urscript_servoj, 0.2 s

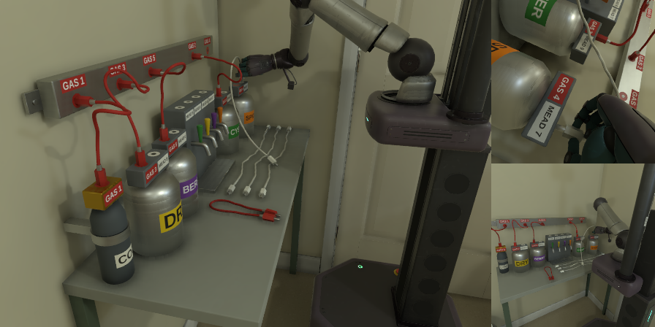R joints 11 60 -48 95 -48 -86 -28, 620 -308 235, 86 -40 -30, 43 90 1, 2, tips 15 34 106, 18 59 107, 6 45 63, -10 43 56, -22 42 51. Torso joints 699. Base. Camera 251 1084 508, 22 -88 -41, -97 -24 0
servoj([0.1959, 1.0474, -0.8322, 1.6613, -0.8453, -1.4958, -0.4813])
rq_move(249)
set_thumb([0.015, 0.034, 0.106])
set_index([0.018, 0.059, 0.107])
set_middle([0.006, 0.045, 0.063])
set_ring([-0.010, 0.043, 0.056])
set_little([-0.022, 0.042, 0.051])
set_torso([0.699])
set_base([0.000, 0.000, 0.0000])

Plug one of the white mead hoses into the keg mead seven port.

servoj([0.1951, 1.0436, -0.8347, 1.6638, -0.8509, -1.4937, -0.4791])
rq_move(255)
set_thumb([0.020, 0.056, 0.093])
set_index([0.023, 0.038, 0.094])
set_little([-0.021, 0.041, 0.052])
set_base([0.000, 0.000, -0.0001])
